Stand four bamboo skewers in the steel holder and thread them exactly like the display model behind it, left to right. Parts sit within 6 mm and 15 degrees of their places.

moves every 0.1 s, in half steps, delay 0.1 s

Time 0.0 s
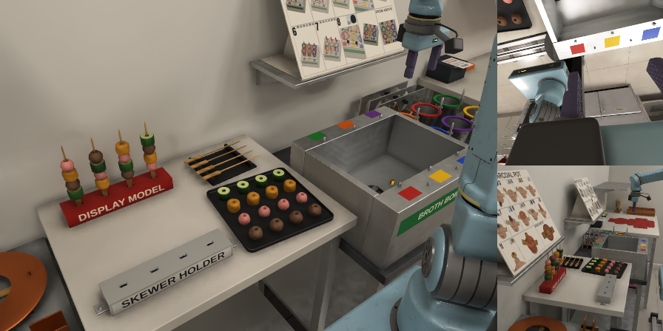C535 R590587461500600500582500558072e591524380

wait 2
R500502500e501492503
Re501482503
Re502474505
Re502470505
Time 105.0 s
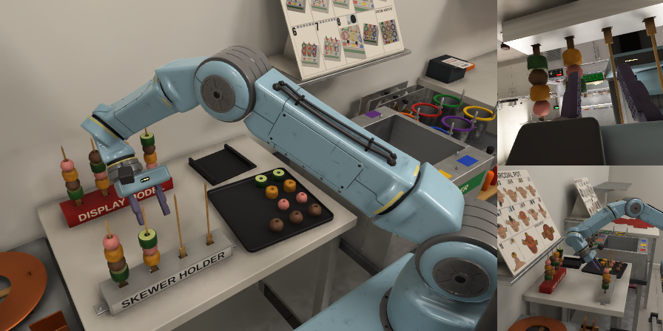C535 R452641401537577448581500558041e497562395

R583518556
R583520556500500500500
R583520552
R588520548
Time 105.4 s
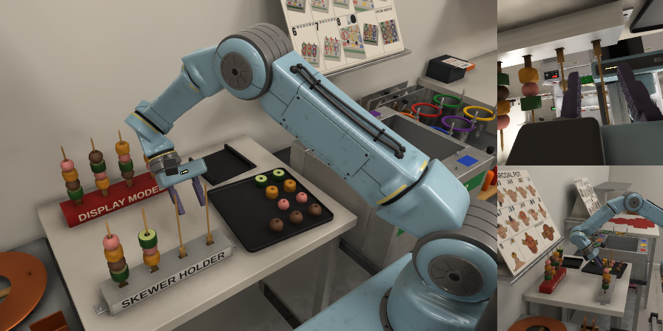C535 R472646415537577448582500558041e507556404

R591522538
R595524526
R596524516
R595522506
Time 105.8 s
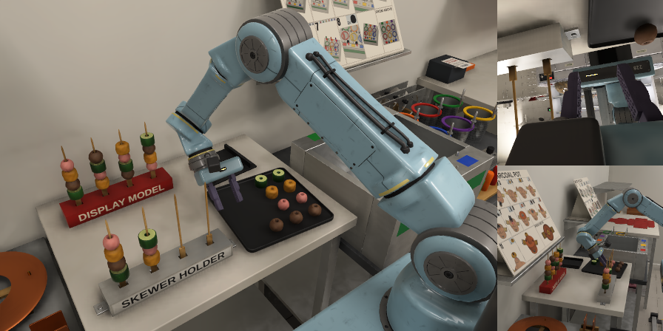C535 R492651422537577448582500558041e515552409

R594522499
R577518496
R556514497
R530508498
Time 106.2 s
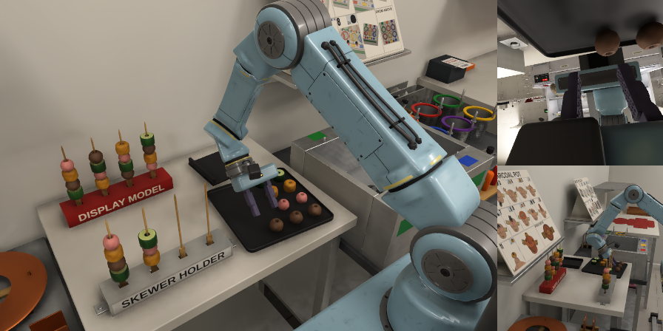C535 R510655422537577448582500558041e520548412

R510502499500500500500
hold
hold
R505520496e488514501
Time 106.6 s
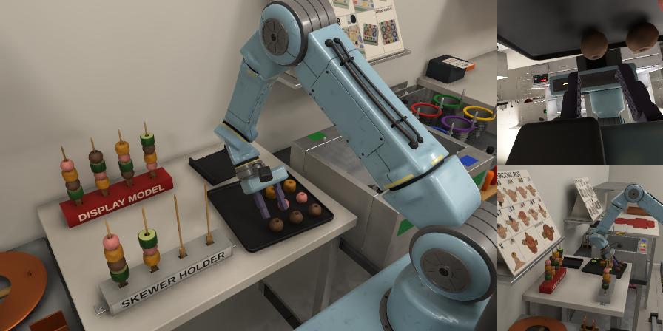C535 R513656422537577448582500558041e521548412

R508540493
R507544495
R508538498
R504524500
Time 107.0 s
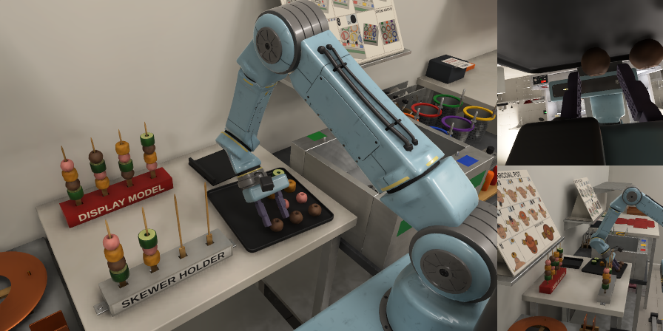C535 R514663421537577448582500558041e518554414

hold
hold
R500498500500500500486
hold
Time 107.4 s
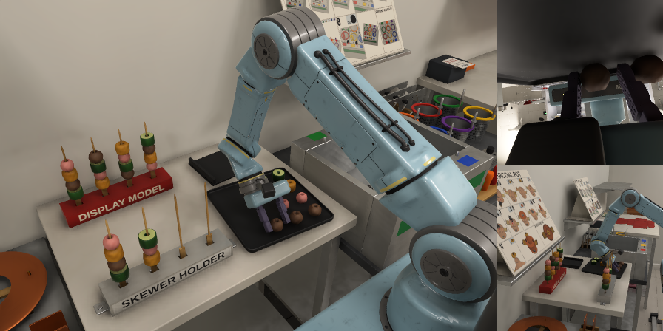C535 R515665421537577448582500558041e518554415

hold
hold
R498500499500500500495
hold
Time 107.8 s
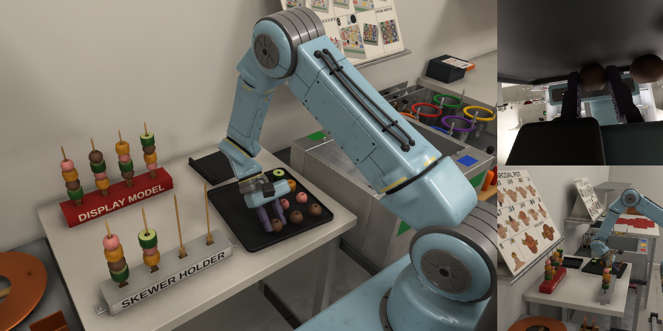C535 R515665421537577448582500558028e518554415

R500500500
hold
R500500500500500500507
hold
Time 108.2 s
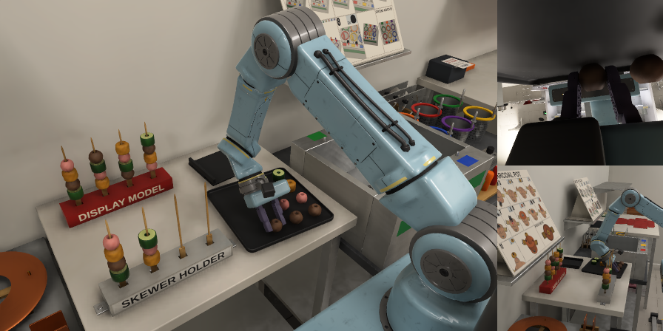C535 R515665421537577448582500558028e518554415

R500500500
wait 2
R500476500
R496450498
R484424496
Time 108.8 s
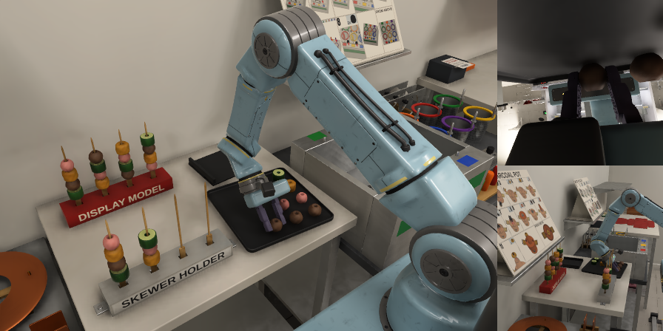C535 R514662421537577447582500558028e519550413

R466412495
R449412493
R438414489
R431416488
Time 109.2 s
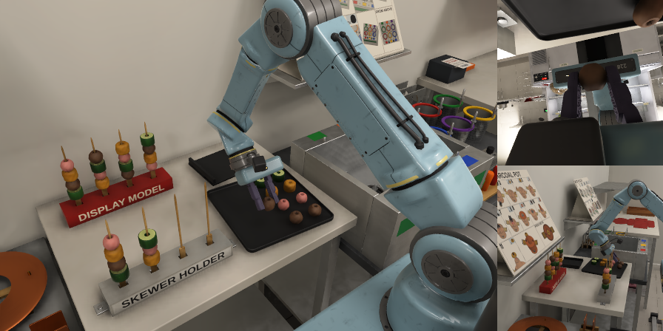C535 R506643419537577448582500558028e522541405

R431418488
R432420486
R427422483
R423432474
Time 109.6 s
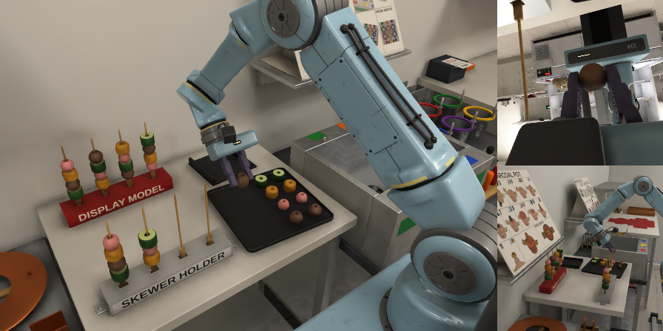C535 R491625416537577448582500558028e521537398

R418442467
R414456458
R417470452
R429484455
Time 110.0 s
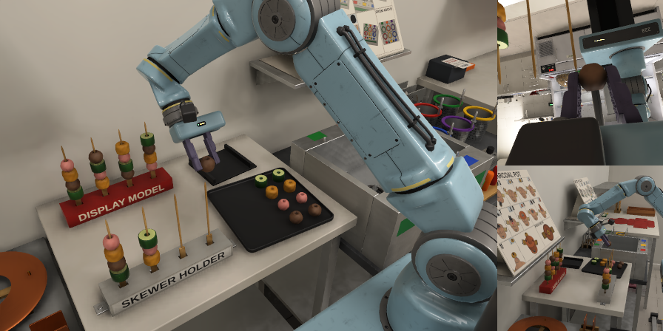C535 R476615410537577448582500558028e517538395

R448494462500500500500
R474500481
R492502493
R500500500
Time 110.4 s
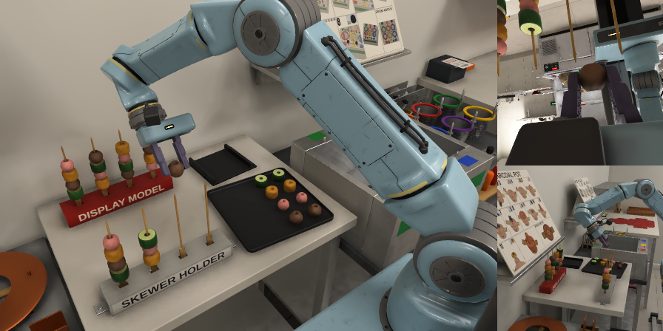C535 R464613402537577448582500558028e511541392

hold
R497500496
R487500482
R474500463
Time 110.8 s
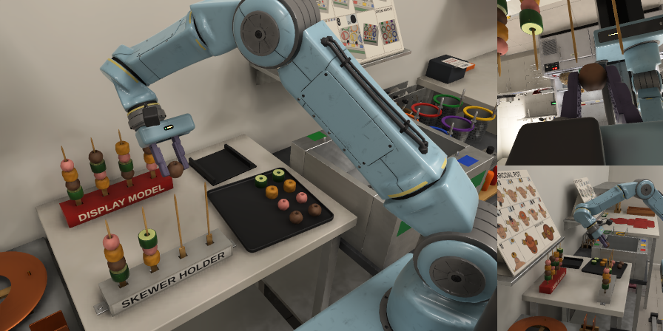C535 R464612402537577448582500558028e511541392

R459502441
R450502428
R456504435
R470510454
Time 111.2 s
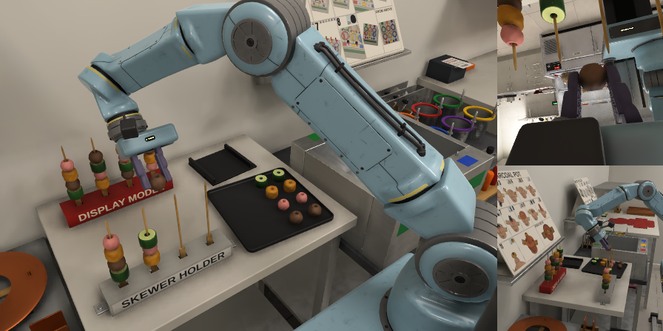C535 R456613390537577448581500558028e507543386

R483520477
R494528490
R498534499
R500540500
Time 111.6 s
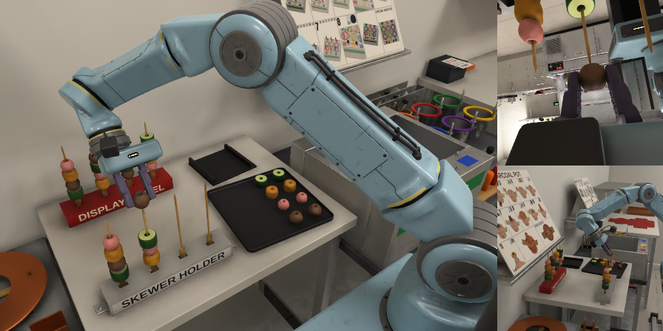C535 R452618384537577448582500558028e503546384

R498554499
R499566502e478528499
R499556502
R500538500
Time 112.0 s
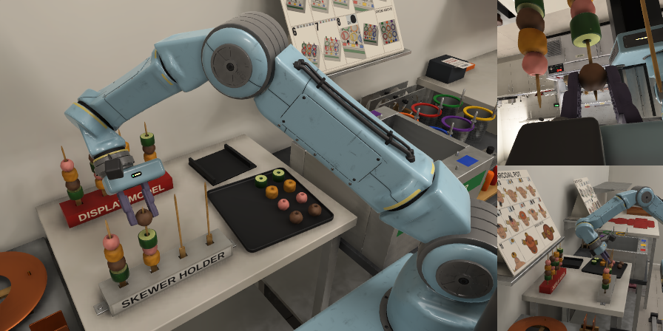C535 R452630384537576447582500558028e499551384

R500518500
hold
hold
hold
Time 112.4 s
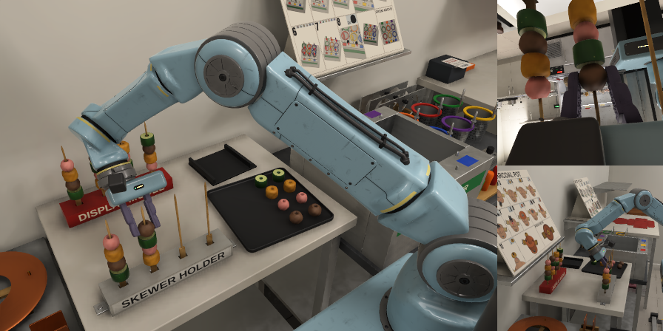C535 R451633384537577448582500558028e498552384

R500500500500500500511
hold
hold
hold
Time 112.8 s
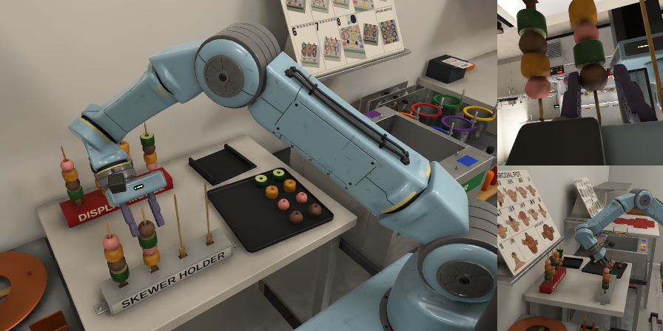C535 R451633384537577448582500558039e498552384

R492500507
R480500521
R471500537
R470502552
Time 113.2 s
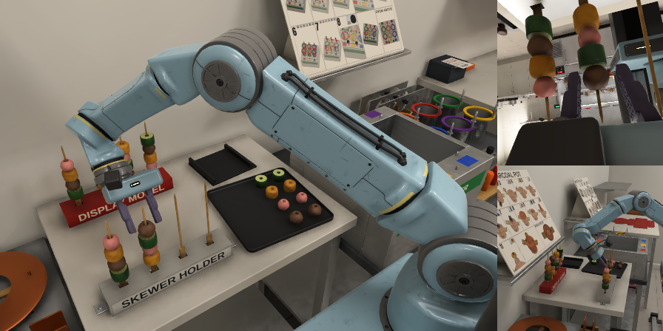C535 R448633388537577448581500558039e496556387

R489506558
R519512553
R548514554
R567518552
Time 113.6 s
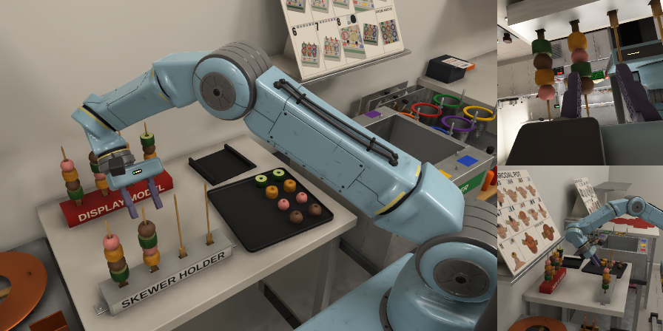C535 R451635400537577448581500558039e498560394

R579522556
R583522556
R586522556
R588522552500500500500
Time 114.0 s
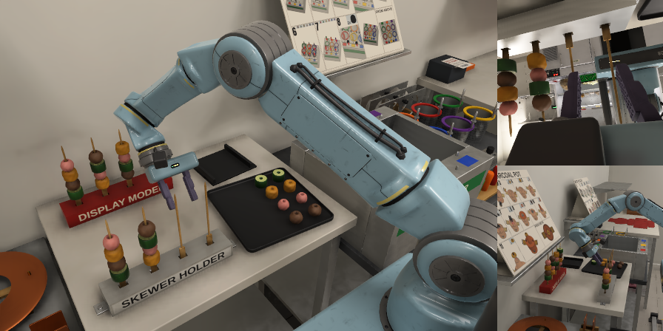C535 R466639411537577448582500558039e503556399

R587524545
R591526538
R593526530
R595526526
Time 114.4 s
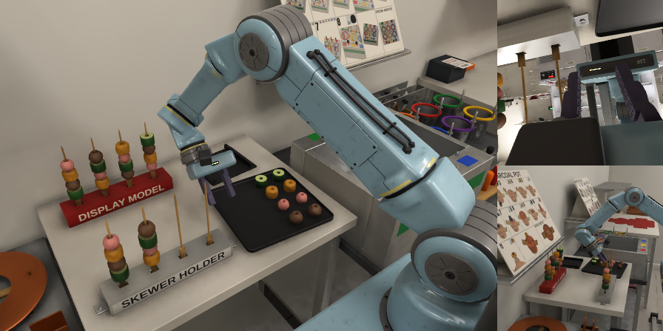C535 R488646421537577447582500558039e513551407

R595526522
R596526520
R597526518
R596528520
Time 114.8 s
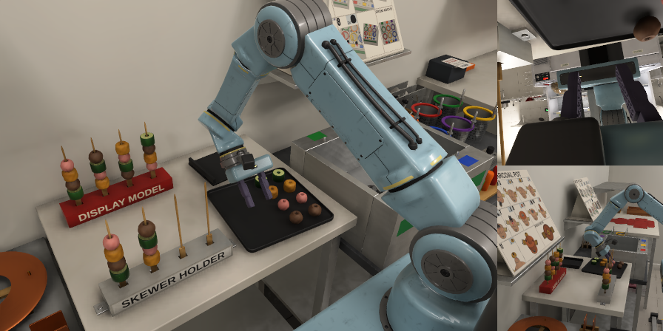C535 R507651425537577447582500558039e519548410

R584524516e524498520
R569520512e517500514
R542512507
R518504505
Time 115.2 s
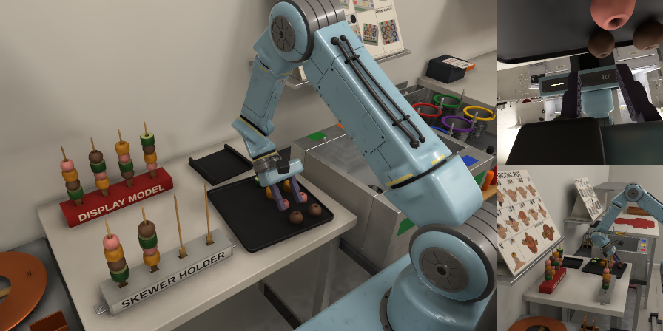C535 R524656428537576447582500558039e525548415

R504500502
hold
hold
R505520496
R509538491
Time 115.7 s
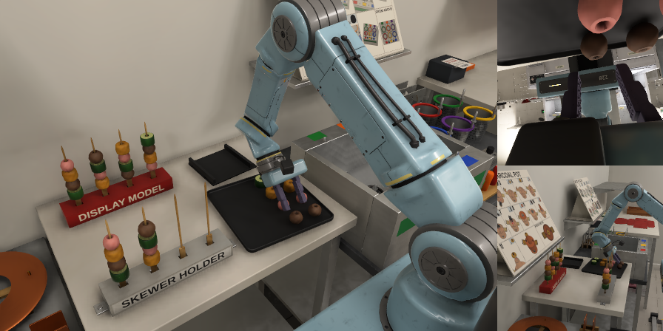C535 R525656429537577448582500558039e525549416

R510544494
R507538499
R504524500
hold
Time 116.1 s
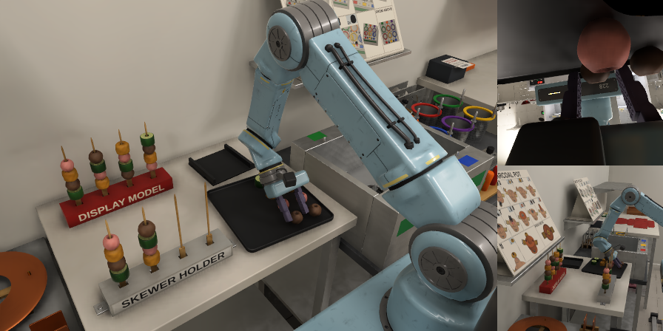C535 R527665428538576447582500558039e524554419

hold
R500500500500500500487
hold
hold
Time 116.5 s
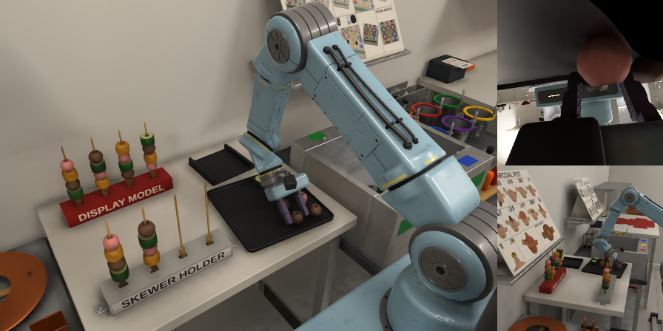C535 R527665428537576448582500558039e524554419

hold
hold
R500500500500500500492
hold
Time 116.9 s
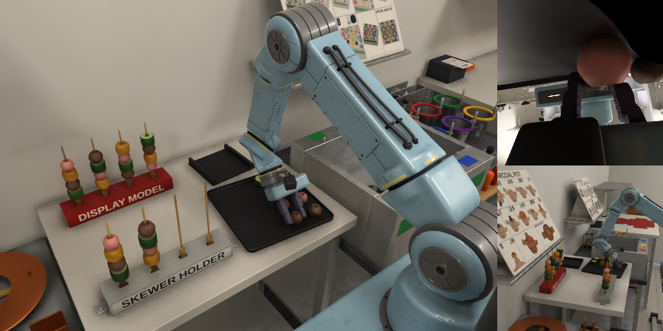C535 R527665428538576448582500558030e524554419

hold
R500500500500500500504
hold
hold
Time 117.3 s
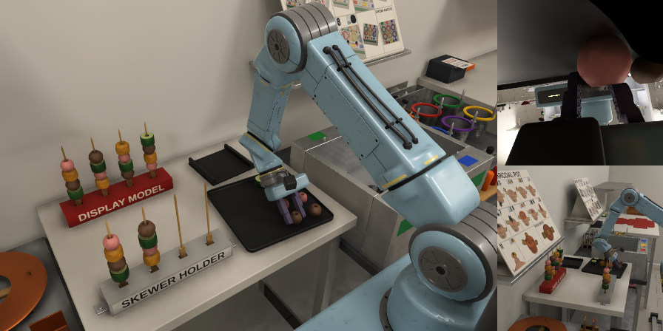C535 R527665428538576448582500558029e524554419

hold
hold
R500478500
R496454498
R482432495
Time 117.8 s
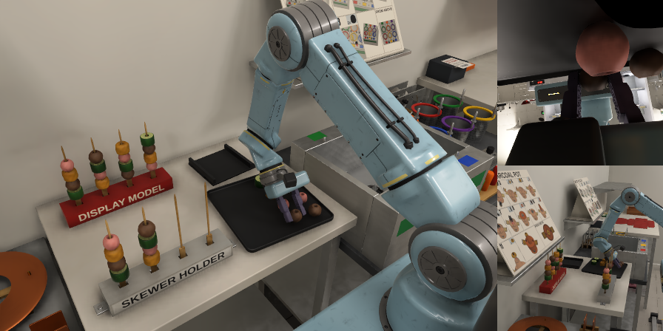C535 R527661427537577448582500558029e525550417

R465422490
R444424481
R431432476
R427438476
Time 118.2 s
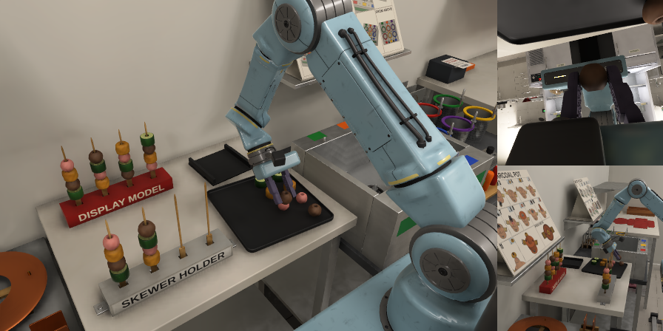C535 R518646424537577448582500558029e526543410

R427438476
R425438475
R422438476
R427438476
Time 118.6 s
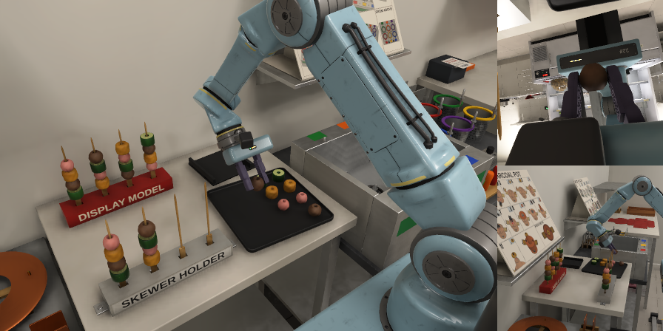C535 R499631418537577448582500558029e522537401

R428438477
R425438475
R427442476
R442452480
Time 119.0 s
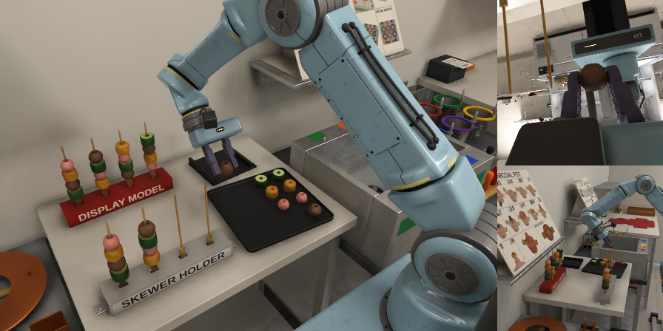C535 R485619414537577448582500558029e520536397

R459464487
R479482493
R492496498
hold
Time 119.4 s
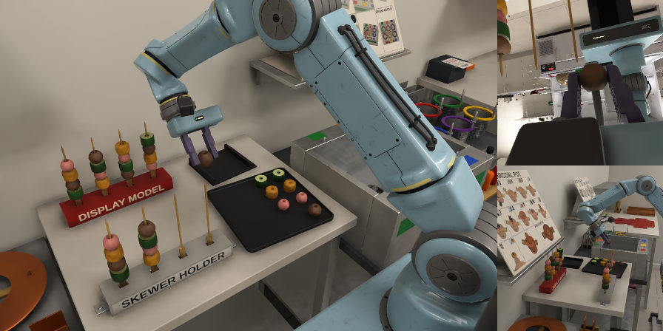C535 R477612411537576447582500558029e518537395

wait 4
R502500501
hold
hold
hold
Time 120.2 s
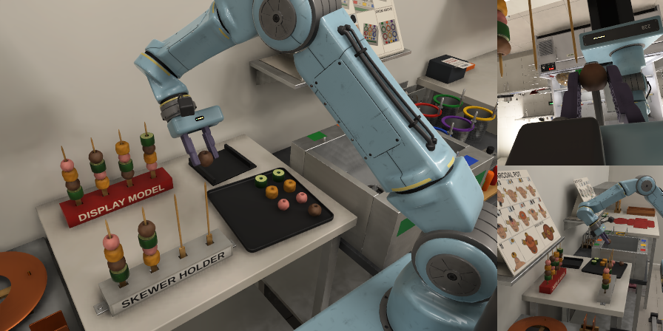C535 R477613411537577447582500558029e518537395

R487500482
R472500460
R456500438
R449502427
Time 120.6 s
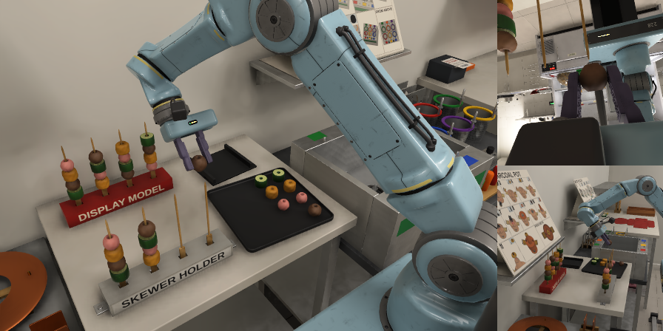C535 R473613406537577447582500558029e517537393

R454506434
R467510452
R485518478
R495528493
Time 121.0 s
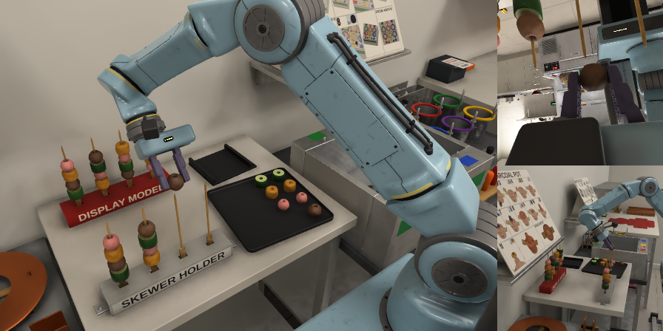C535 R465615393537577447582500558029e511538387

R498536499
R500542500
R500558500
R500574500e471532503
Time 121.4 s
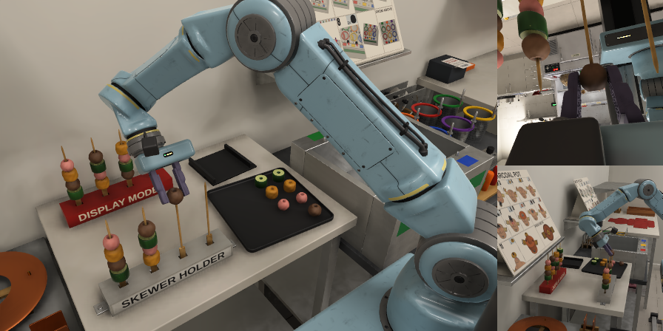C535 R465625393537576447582500558029e508542388

R500580500
R500580500
R501580503
R499576502
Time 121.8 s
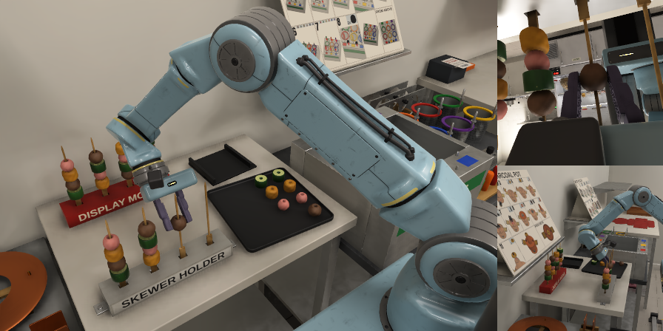C535 R465640393537576447582500558029e503549389

R500558500
R500536500
R500516500
hold
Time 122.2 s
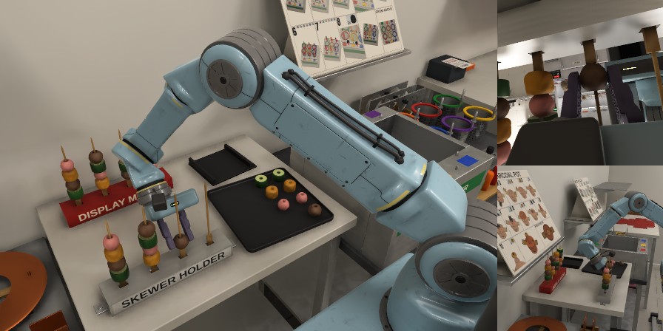C535 R465651393537577447582500558029e499556392

hold
R500502500500500500510
hold
R500500500
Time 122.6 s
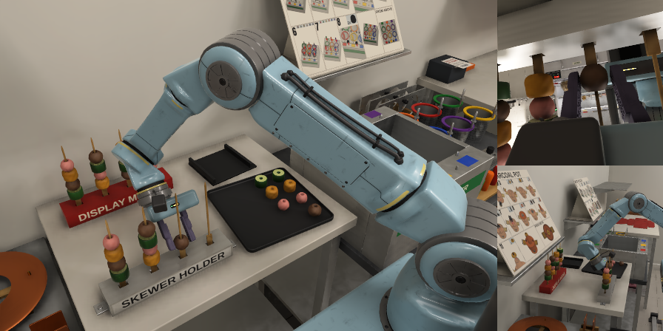C535 R465652393537577448582500558038e499557392

hold
R497498501
R486498513
R474500527
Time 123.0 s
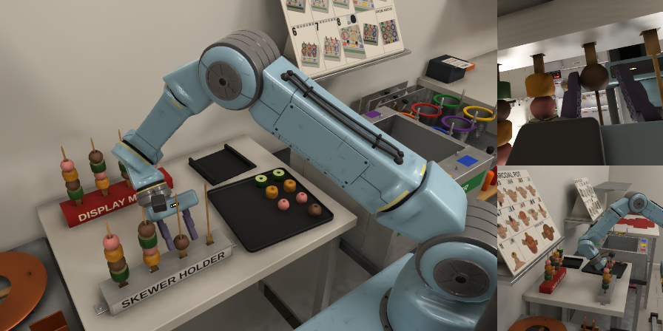C535 R464651393537577448582500558039e499557392

R471502546
R475502555
R502500556
R530500553
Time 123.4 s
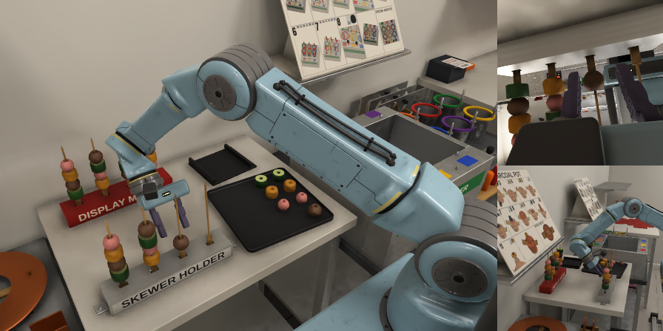C535 R459652405537576448581500558039e498564398

R558500552
R572502555
R579500559
R579502563
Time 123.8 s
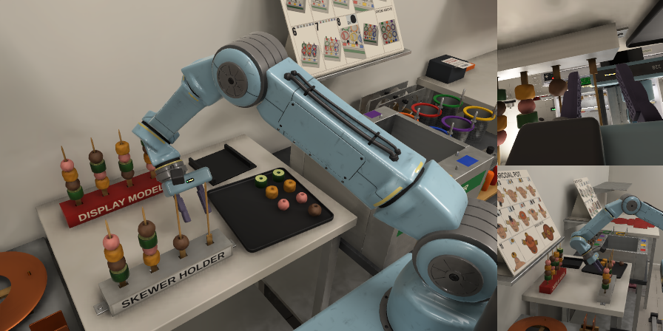C535 R474652417537576447582500558039e505560405

R572504569
R568504576
R561506581500500500500
R554508584
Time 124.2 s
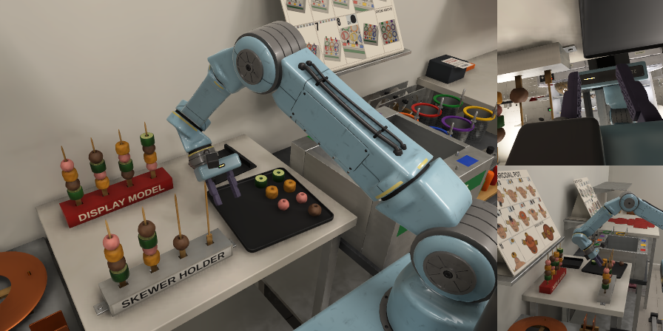C535 R487652431537576447582500558039e510559411

R548510588
R545510593
R543510594
R541510588
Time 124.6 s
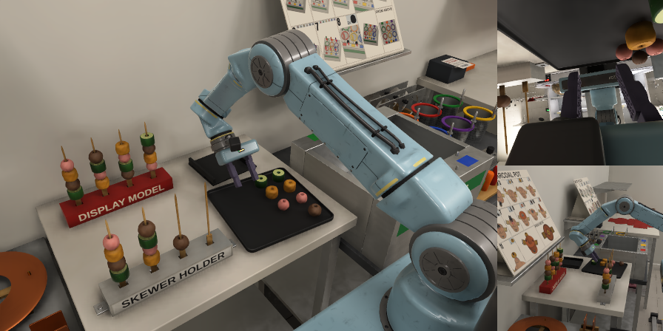C535 R498654450537576447582500558039e517566422

R534510571
R524508552
R513504527
R504500509
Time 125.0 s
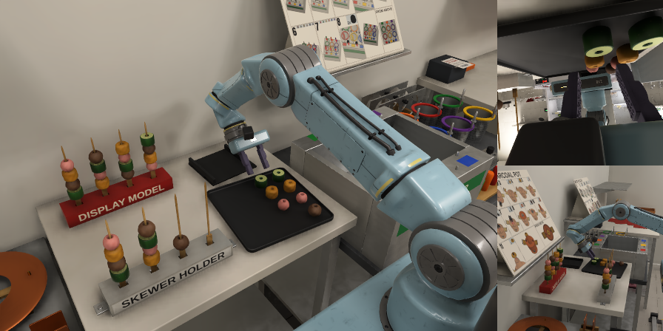C535 R504656464537576447582500558039e522575430

hold
hold
R503520495
R508538489
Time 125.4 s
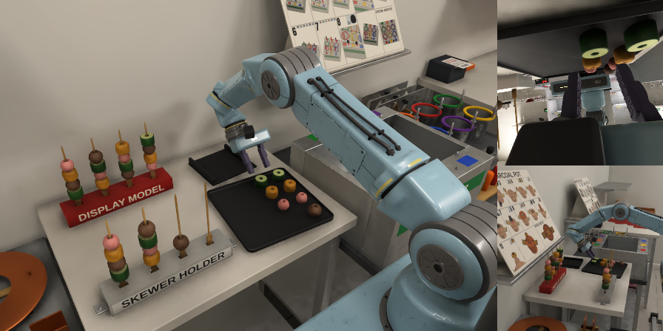C535 R505656464537577448582500558039e522576430

R509546491500502500500
R508538498
R504524500
hold
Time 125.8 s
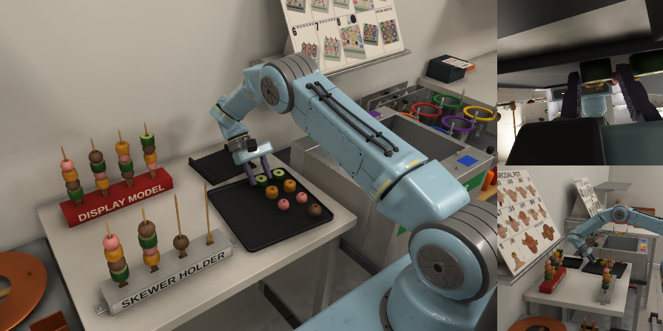C535 R506665463537576447582500557039e522579431

R500500500
R500500500500500500489
hold
R500500500
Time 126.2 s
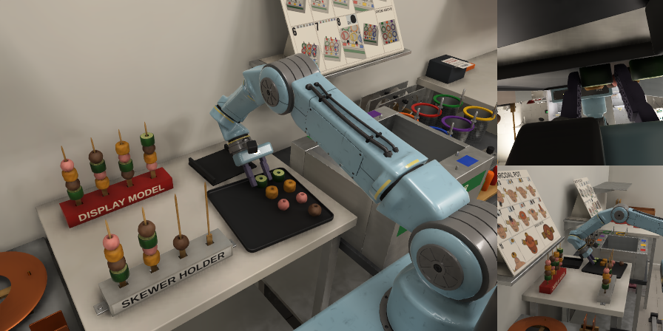C535 R507666463537577447582500557034e522580432

hold
R500500500500500500492
hold
hold
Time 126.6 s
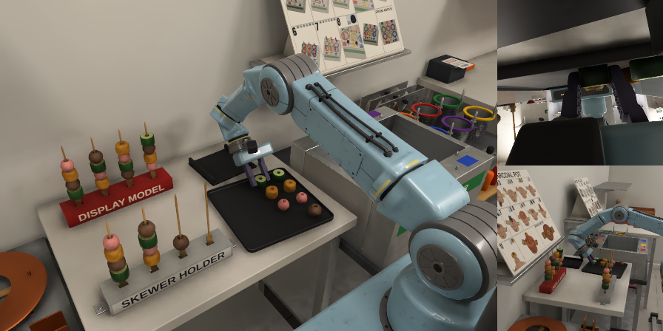C535 R507666463537577447582500557031e522580432

R500500500500500500504
hold
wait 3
R500476500
R497448496
